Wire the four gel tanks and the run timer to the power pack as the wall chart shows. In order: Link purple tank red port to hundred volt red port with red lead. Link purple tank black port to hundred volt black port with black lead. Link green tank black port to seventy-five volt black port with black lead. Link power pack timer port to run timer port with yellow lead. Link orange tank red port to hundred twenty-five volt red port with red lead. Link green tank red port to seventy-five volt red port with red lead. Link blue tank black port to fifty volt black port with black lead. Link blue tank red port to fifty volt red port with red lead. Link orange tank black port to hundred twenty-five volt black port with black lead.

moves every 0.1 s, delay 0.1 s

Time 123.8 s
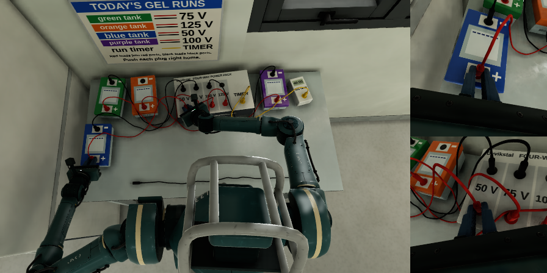C572 R475773370460569560583500556012e569716321 L379780313497570571600500504012e385704208

hold
hold
L500503500
L500508500
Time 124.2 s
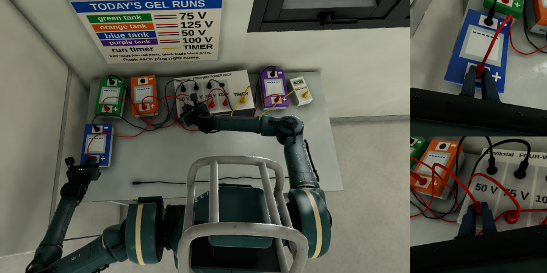C572 R475773370460569560583500556012e568716321 L379780313497570571600500504012e385704208

L500508500
hold
L500504500
L500500500
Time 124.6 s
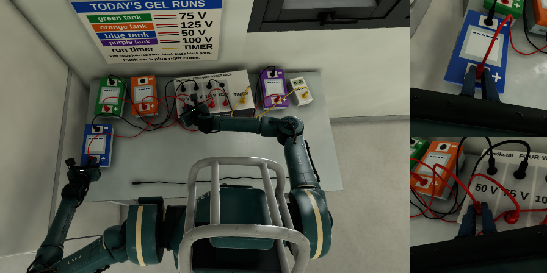C572 R475773370460569560583500556012e568716321 L379780313497569572600500504012e385705208

L500499500
hold
hold
R501505499 L500499501500500500510
R501508499 L500499500501500500509
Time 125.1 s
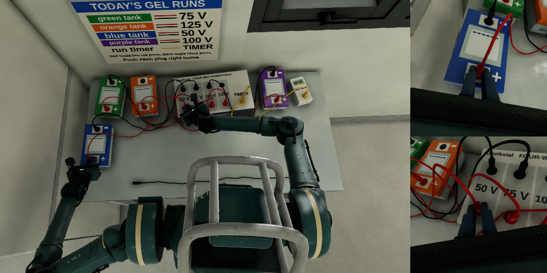C572 R475773370460569560583500556012e568716321 L379780313497570572600500504012e385704209

R500509500496500498500 L500499500
R500508500492500495500
R500508500493500495500
hold
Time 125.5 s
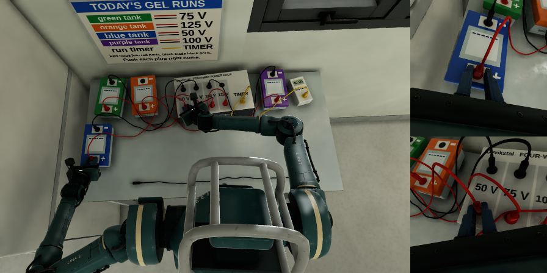C572 R475773370462573557583500556012e567714322 L379780313497569572600500504021e385704208

R501508499501500501500
R502508498505500504500
R502507497507500505500
R502505497507500505500
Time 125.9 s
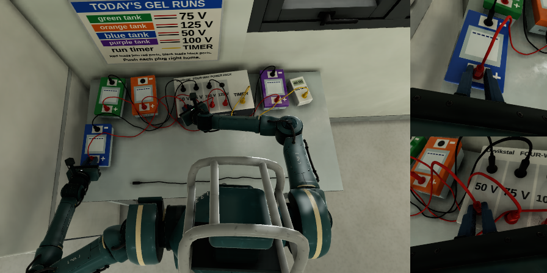C572 R475774370459567562583500556012e569718321 L379780313497569572600500504021e385704208

R501504497504500503500
R501504498
R500504499496500498500
R500505500493500495500
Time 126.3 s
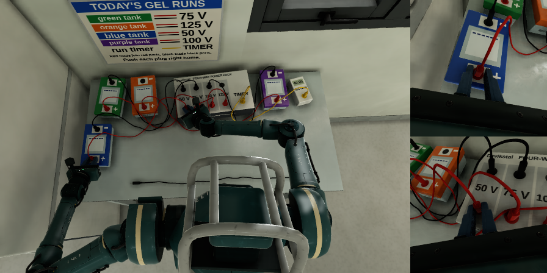C572 R475774370457563564583500556012e570719320 L379780313497569572600500504021e385704208

R500508499494500496500
R501511499497500498500
Re497499501
L500501501
